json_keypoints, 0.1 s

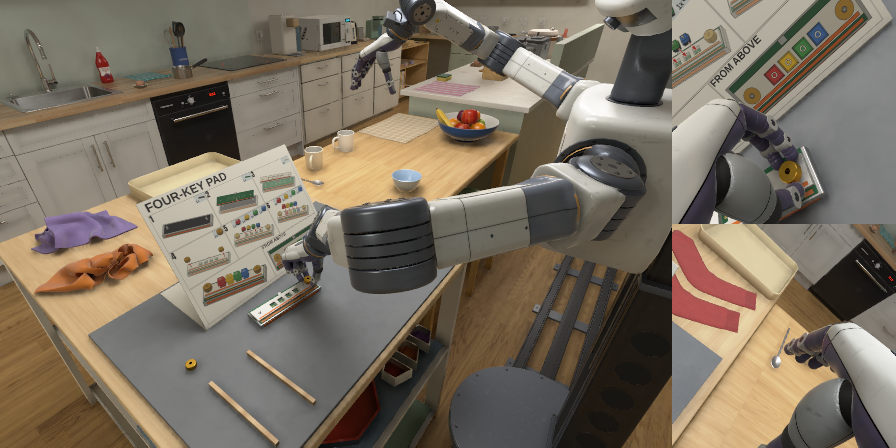R 615 -107 402, 0 0 -100, 100 0 0, 96, tips 15 -12 123, 21 106 124, 4 106 125, -13 107 122, -28 104 102. L 557 292 45, 0 0 -100, -98 19 1, 19, tips 15 -31 123, 24 -65 125, 6 -65 125, -10 -42 56, -22 -42 51. Base. Camera 99 828 633, 49 -70 -53, -83 -56 -3
{"right": {"points": [615.4, -107.2, 521.6, 557.4, -107.3, 401.6, 673.4, -107.2, 401.6], "thumb": [14.9, -12.0, 123.1], "index": [21.1, 105.6, 124.2], "middle": [3.9, 106.3, 125.3], "ring": [-12.5, 106.7, 121.6], "little": [-28.2, 104.4, 102.2]}, "left": {"points": [557.9, 292.1, 165.2, 538.3, 296.3, 45.4, 576.4, 288.7, 45.1], "thumb": [15.4, -31.0, 123.5], "index": [23.7, -64.7, 124.9], "middle": [5.9, -65.0, 125.0], "ring": [-9.8, -42.3, 56.5], "little": [-21.8, -41.5, 51.3]}, "base": [0.0, 0.0, 0.000]}

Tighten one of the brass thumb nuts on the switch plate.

{"right": {"points": [615.5, -107.9, 521.6, 557.5, -107.9, 401.6, 673.5, -107.9, 401.6]}, "left": {"points": [559.0, 291.1, 165.6, 538.9, 287.1, 45.8, 577.6, 295.3, 45.5], "thumb": [15.5, -31.3, 123.4], "index": [23.6, -64.1, 124.9], "middle": [5.9, -65.6, 125.1], "ring": [-10.0, -42.4, 56.1], "little": [-21.2, -41.2, 51.4]}, "base": [0.0, -0.1, 0.000]}
